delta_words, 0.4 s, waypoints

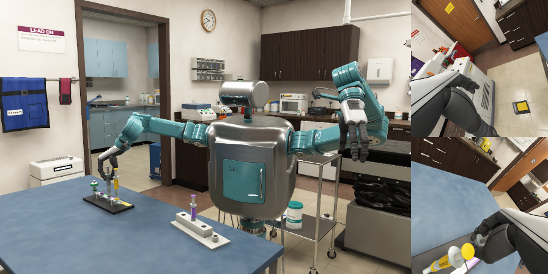R -397 378 1237, 0 100 0, -99 0 17, 7, tips 12 35 124, 24 57 125, 6 58 125. L 377 173 798, 0 100 0, 10 0 100, 96, tips 15 12 123, 21 -106 124, 4 -106 125. Base. Camera 508, 0 17 99, 100 0 0

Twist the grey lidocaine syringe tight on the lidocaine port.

R up 1 ccw 1 open 1t501499500i500501500m501501500 L right 1 tipaway 0 B499500500
